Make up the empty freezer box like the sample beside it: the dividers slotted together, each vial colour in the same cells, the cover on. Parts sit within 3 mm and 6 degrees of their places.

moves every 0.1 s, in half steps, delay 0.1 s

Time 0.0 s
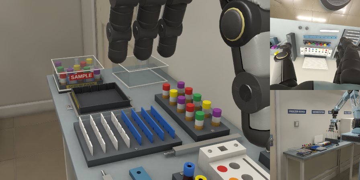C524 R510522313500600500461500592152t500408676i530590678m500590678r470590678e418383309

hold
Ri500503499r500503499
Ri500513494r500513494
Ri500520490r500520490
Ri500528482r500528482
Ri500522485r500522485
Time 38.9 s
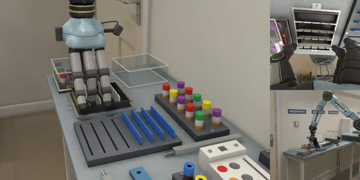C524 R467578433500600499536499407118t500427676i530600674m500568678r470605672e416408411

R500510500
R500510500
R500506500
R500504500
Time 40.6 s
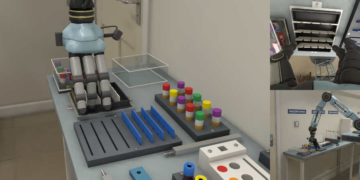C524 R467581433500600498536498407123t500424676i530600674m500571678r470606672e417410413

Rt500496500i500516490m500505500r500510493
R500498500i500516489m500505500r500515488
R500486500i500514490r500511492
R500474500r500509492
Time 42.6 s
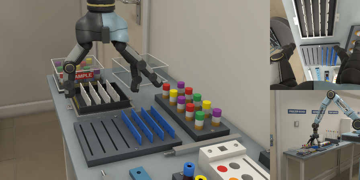C524 R481572415500600500596500529131t500422676i530624657m500576678r470625657e436402381

R522500469502434499500
R521502472500434500500
R523502471501434502500
R524502470501432502500
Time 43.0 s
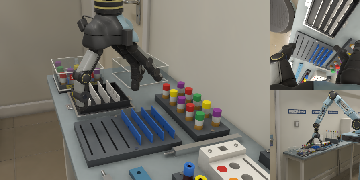C524 R486572409500600500568500573131t500422676i530624657m500576678r470625657e442403369

R524500470502432499500
R522502474502434499500
R521504472500434500500
R523504471500434500500
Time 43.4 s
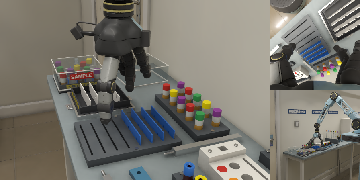C524 R492572402500600501516499599131t500422676i530624657m500576678r470625657e450406354

R520506475502438499500
R516510479503444501500
R511512487501460502500
R508514491500478500500
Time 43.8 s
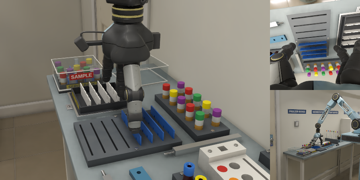C524 R496574396499600501471498596131t500422676i530624657m500576678r470625657e455410344

R503526494499490498500
R503538494
R503534498
R500524500
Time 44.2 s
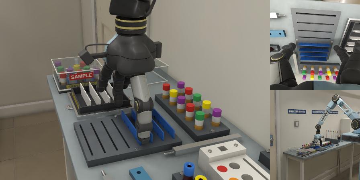C524 R497580395500600501464499593131t500422676i530624657m500576678r470625657e458415346

R499512498
hold
hold
hold
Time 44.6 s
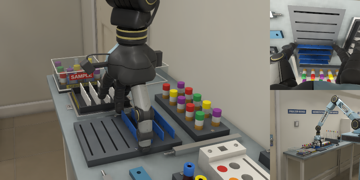C524 R497583395500600501465499594131t500422676i530624657m500576678r470625657e459416346

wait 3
R501498502t500503500m500496500
Rt500505500m500495500
Rm500495500
Rm500495500
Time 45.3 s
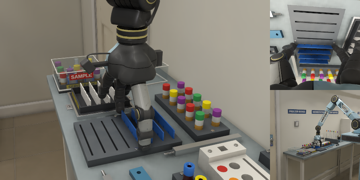C524 R497582395500600501465499594124t500425676i530624657m500572678r470625657e459415346

Rt500502500m500495500
Rt500502500
Rt500499500m500497501
R500498500t500503501i500495504m500493501r500495504
R500490500i500493506m500492501r500493506
R500478500t500506501i500492506m500491501r500493506
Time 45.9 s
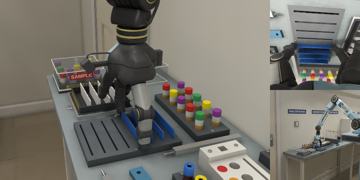C524 R497582395500600501465499594119t500426676i530622659m500568678r470622659e458415346

R500464500i500492506r500492506
R498454501t500507501i500492506r500492506
R498458504501498502500i500492505r500492506
R494470510501494502500i500492505r500492505e490486483
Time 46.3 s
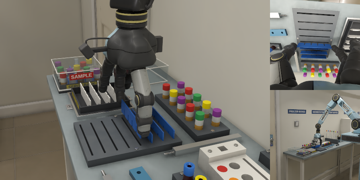C524 R497574396500600501464499593118t500427676i530613666m500567678r470613666e455411344

R490484519500482500500t500506500i500492505r500492505e498496492
R485492530500468500500i500493504r500494504
R479498535500454500500t500505500i500493504r500494503
R477502541500444500500
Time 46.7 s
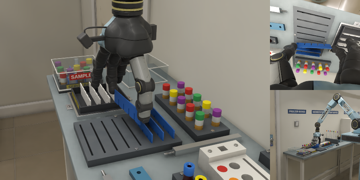C524 R494571400499600501448499585117t500427676i530603672m500568678r470605672e454409342

R476502542501440502500
R476502539501440502500r500498501
R480500537500438500500
R480500537500438500500
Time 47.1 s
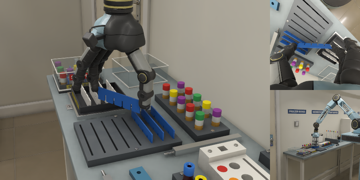C524 R489571410499600500412499548118t500427676i530600674m500568678r470600674e457413343

R480502537500440500500
R480502534500440500500
R478502538503438501500
R476500542503440501500
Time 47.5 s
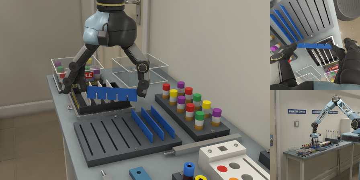C524 R485571417499600500400499508118t500427675i530600674m500568678r470600674e459416344

R477500541500446500500
R478502538500454500500
R483502531500470500500e509516508
R489500520500484500500
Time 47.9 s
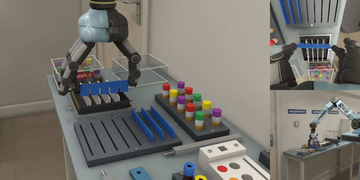C524 R480572426499600499405498470118t500427676i530600674m500568678r470600674e462420346

R493500508500492500500
hold
hold
hold
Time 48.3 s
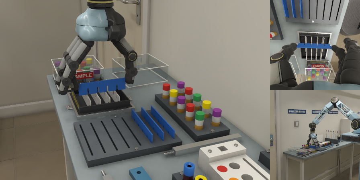C524 R479572428499600499406499465118t500427676i530600674m500568678r470600674e463422347

hold
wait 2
R498504501502500503500
R497508499502500508500
R499512498501500509500
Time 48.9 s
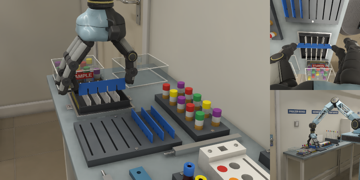C524 R478572428498600500406498465118t500427676i530600674m500568678r470600674e463422346

R500512500500500507500
R501514502
R503512501
R502510499
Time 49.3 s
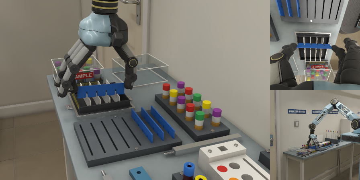C524 R478575428493600500407493465118t500427676i530600674m500568678r470600674e466427345

R502508499
R504506502
R506504503
R503502501501500497500
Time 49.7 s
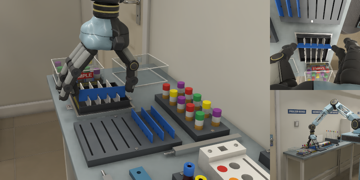C524 R479577428493600500407493465118t500427676i530600674m500568678r470600674e467428345

R499502498503500494500
R497504499502500492500
R496506500501500495500
R497508499502500496500
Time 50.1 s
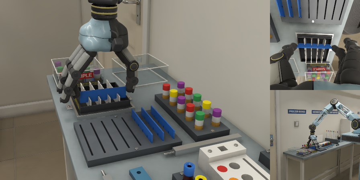C524 R479578428497600501406497465118t500427676i530600674m500568678r470600674e466426347

R498510497501500497500
R499510498
R498510501
R500508500
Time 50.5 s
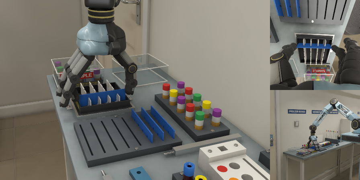C524 R479580428498600502406499465118t500427676i530600674m500568678r470600674e466427348

R500506500
hold
hold
hold
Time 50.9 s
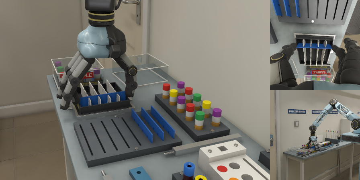C524 R479581428498600502406499465118t500427676i530600674m500568678r470600674e466427349

Rt500503501m500496500
R499498498t500500499m500500501
Rt500499500m500501500
hold
Rt500499501m500501500
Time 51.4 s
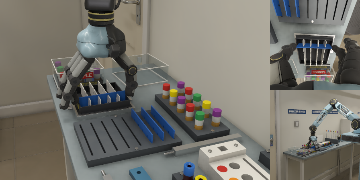C524 R479581427498600502406499465121t500425675i530600674m500569678r470600674e466427348

Rt500499501
hold
Rt500499500i500502499m500501500r500502499
R500494500t500497500i500512493m500504500r500512493
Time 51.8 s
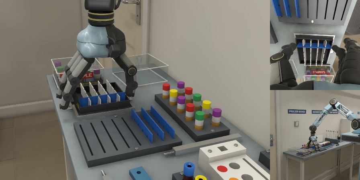C524 R478581427498600502406499465123t500424676i530600674m500570678r470600674e466427348

R500482500t500497500i500516490m500505500r500518489
R502474499500502500500t500497500i500516489m500505500r500518488
R506468494i500513490r500513490
R512472484500510500500i500510493r500508493
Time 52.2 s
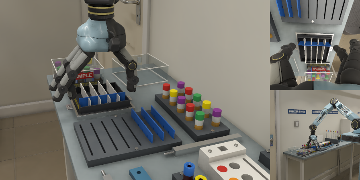C524 R479577427498600502406499465131t500421676i530616664m500575679r470617663e465425347

R517482477500524500500t500501500r500505496
R523492471500540500500i500503497r500503497
R530498464498552501500i500501499e494488485
R533498460498560501500
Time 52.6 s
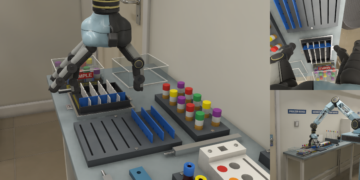C524 R483573422499600502401499487131t500422676i530623658m500576679r470624658e462420344

R531500461498562501500
R527500463500562500500
R527500466500562500500
R527498466498560501500
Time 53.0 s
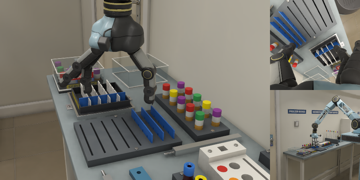C524 R491573413499600502409498540131t500422676i530625657m500576679r470624657e460416342

R527500466497560499500
R528500465497562499500
R531500461498562501500
R531500461498558501500
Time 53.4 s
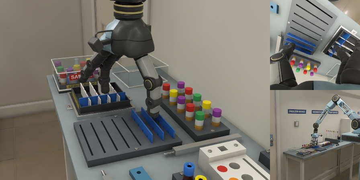C524 R497573405499600502437498578131t500422676i530624657m500576679r470624657e457414344

R529504462500550500500
R523508471499538498500
R518514478499524498500
R511522487500510500500
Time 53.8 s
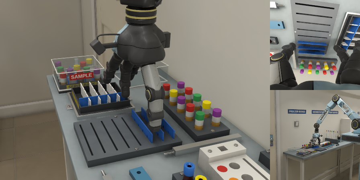C524 R502574399500600502462498593131t500422676i530624657m500576679r470624657e457413344

R505534493
R502534496
R500526500e513518506
R498516501e508512502
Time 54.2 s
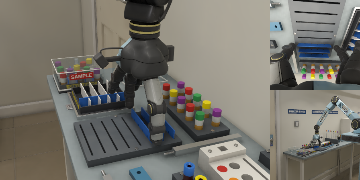C524 R503582397499600502465498594131t500422676i530624657m500576679r470624657e461418345

R499506498e503504501
Re499500503
hold
hold
